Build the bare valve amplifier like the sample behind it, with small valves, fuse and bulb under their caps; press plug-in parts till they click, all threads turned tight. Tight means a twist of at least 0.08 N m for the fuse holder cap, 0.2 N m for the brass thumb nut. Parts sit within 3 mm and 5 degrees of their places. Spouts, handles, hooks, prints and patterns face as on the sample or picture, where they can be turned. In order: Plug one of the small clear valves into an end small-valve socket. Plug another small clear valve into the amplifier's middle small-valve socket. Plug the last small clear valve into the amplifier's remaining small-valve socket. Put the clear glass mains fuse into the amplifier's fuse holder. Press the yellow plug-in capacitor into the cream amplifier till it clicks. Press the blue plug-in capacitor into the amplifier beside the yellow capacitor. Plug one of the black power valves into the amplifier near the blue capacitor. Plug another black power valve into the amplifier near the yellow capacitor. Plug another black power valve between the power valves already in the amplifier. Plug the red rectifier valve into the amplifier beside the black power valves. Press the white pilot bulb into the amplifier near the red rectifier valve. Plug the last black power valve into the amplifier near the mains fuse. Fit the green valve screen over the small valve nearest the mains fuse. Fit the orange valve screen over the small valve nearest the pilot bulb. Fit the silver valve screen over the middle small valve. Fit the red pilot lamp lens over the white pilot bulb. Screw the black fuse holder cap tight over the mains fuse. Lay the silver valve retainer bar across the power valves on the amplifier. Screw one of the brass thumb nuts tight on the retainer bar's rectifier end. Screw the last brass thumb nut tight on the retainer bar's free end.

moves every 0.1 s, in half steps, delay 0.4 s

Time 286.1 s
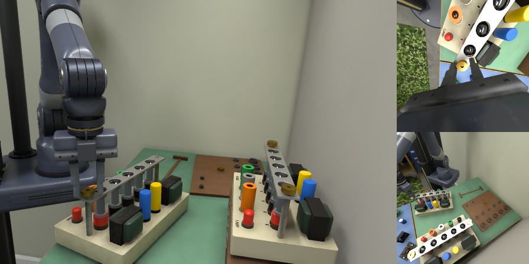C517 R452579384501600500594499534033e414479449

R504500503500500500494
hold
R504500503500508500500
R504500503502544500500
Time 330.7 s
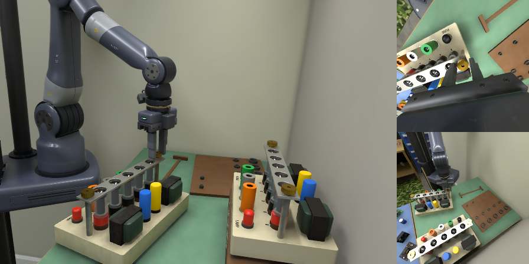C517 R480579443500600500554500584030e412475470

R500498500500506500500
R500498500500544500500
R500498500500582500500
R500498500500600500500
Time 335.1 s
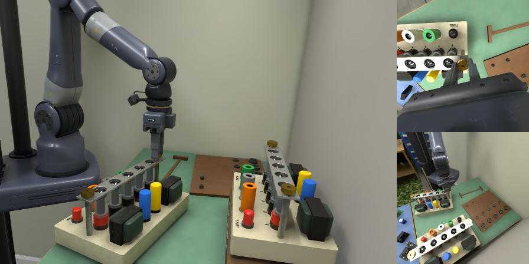C517 R480579443500600500520500598025e413475470

R500500500500476500500
R500500500500434500500
R500500500500406500500
R498500500500398500500
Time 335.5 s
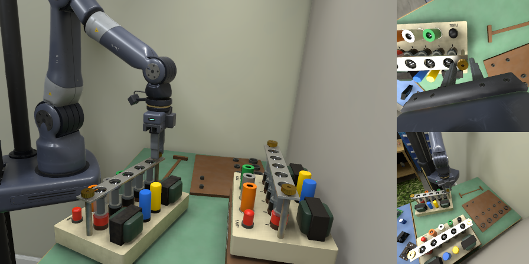C517 R480579443500600499520500598033e412475470

R498500500500394500500
R500500500500396500500
R500500500500396500500
R500498500500398500500
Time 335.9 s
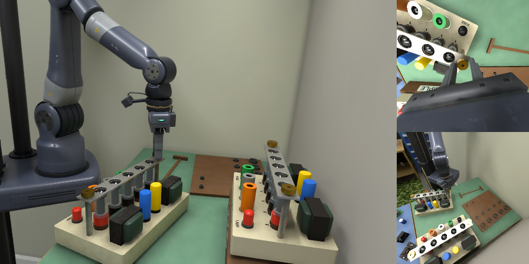C517 R480579443500600500468500595033e413475470

R500498500498398500500
R500500500498396500500
R500500502500396502500
R500500500500396502500
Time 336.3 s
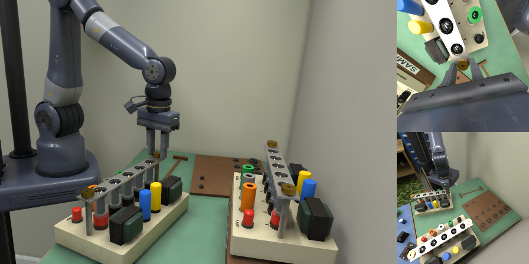C517 R480579443501600500410500544033e412475470

R500500500500396500500
R498500500500396500500
R498500500500396500500
R500500500500396500500
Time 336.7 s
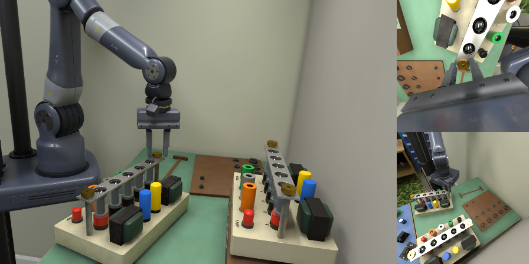C517 R480579443500600500405500468033e412475470

R500498500498396500500
R500498500498396500500
R500500500500396500500
R500500500500394500500
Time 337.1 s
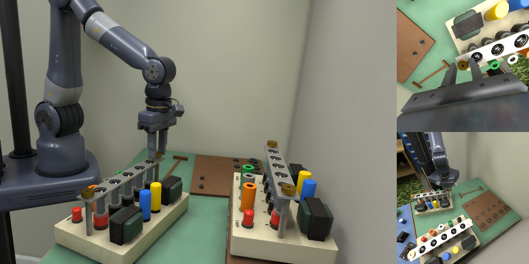C517 R480579443500600500456500410033e412475470

R500500500498396500500
R500500500498396500500
R500500500500396502500
R500500500500396502500
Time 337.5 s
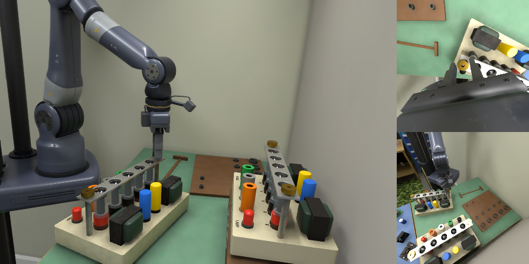C517 R480579443501600500533500406033e412475470

R500500500500396500500
R498498500500396500500
R498498500498398500500
R500500500498396500500
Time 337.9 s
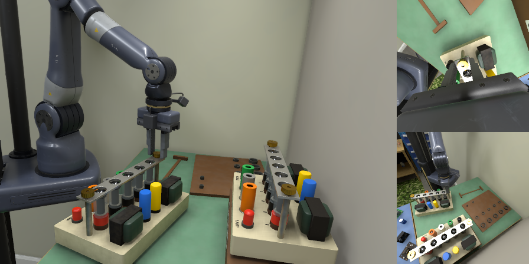C517 R480579443500600500590500457033e413475470

R500500500500396500500
R500500500500396500500
R500500500500418500500
R500500500500464500500
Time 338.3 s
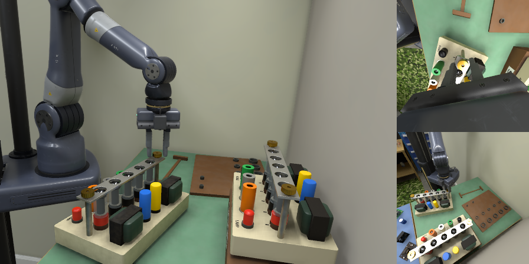C517 R480579443500600500594500534033e412475470

hold
R500500500500500500500
hold
R500498500500500500494
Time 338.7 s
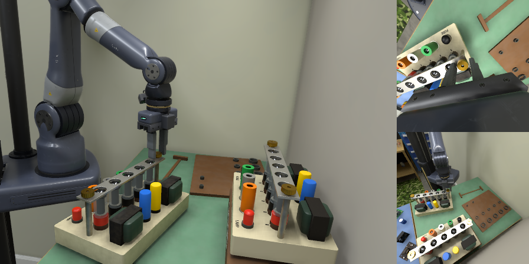C517 R480579443500600500554500584033e412475470

hold
R500500500500500500494
R500500500500500500494
hold
hold
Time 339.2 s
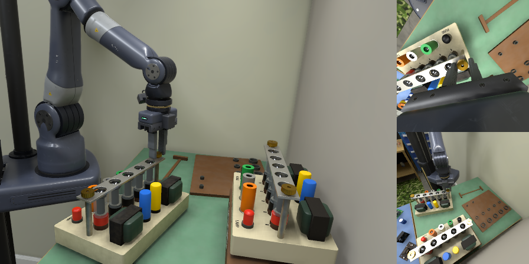C517 R480579443500600500554500584027e413475470

R500500500500524500494
R500500500500566500500
R500500500500594498500
R500500500500604498500
R500500500502604500500
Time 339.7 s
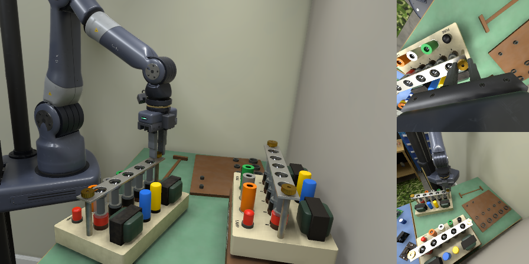C517 R480579443500600500555500583025e413475470

R500500500502604500500
R500500500500604498500
R500500500500602498500
R500500500500602500500
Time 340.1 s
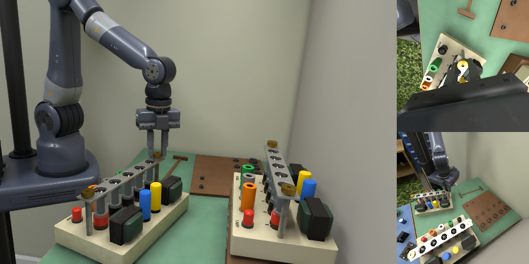C517 R480579443500600499596500529025e412475470

R500500500502606500500
R500500500502604498500
R500500500500604500500
R500500500500604500500
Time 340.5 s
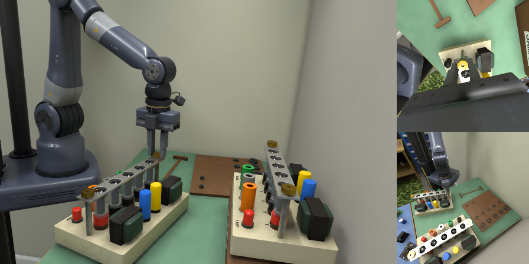C517 R480579443500600500588500452025e412475470

R500500500500604500500
R500500500500604498500
R500500500500606498500
R500500500502604500500
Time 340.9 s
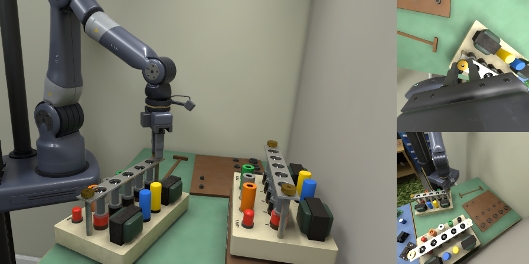C517 R480579443500600500528500404025e412475470

R500500500502604500500
R500500500502606498500
R500500500500602498500
R500500500500602500500
